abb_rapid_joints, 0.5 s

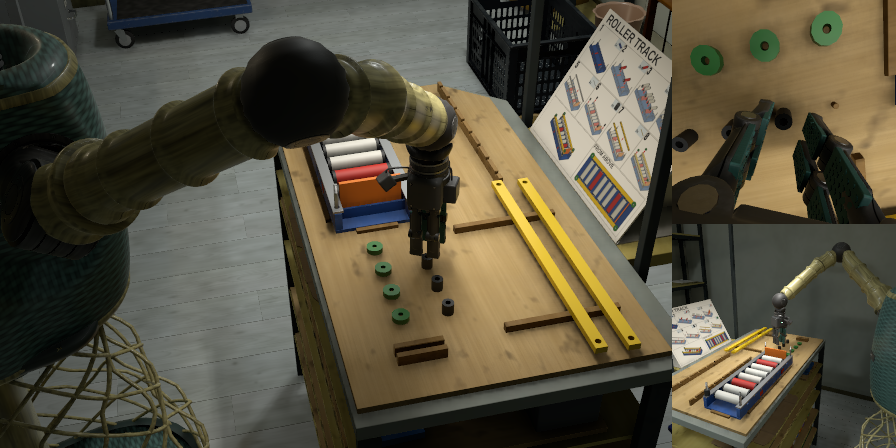R joints 144 45 21 118 -65 -56 -92, 641 -335 71, 0 0 -100, 71 70 0, 32. Torso joints 628. Base. Camera 11 -1339 989, 33 73 -60, 89 -45 -5
MoveAbsJ [144.3,45.2,21.2,117.6,-65.1,-55.7,-92.3], vmax, fine, tool0;
g_MoveTo 32.3;
Set_torso [627.7];
Set_base [0.0,0.0,0.0];

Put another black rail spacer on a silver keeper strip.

MoveAbsJ [143.8,44.9,20.9,117.7,-65.5,-55.0,-91.9], vmax, fine, tool0;
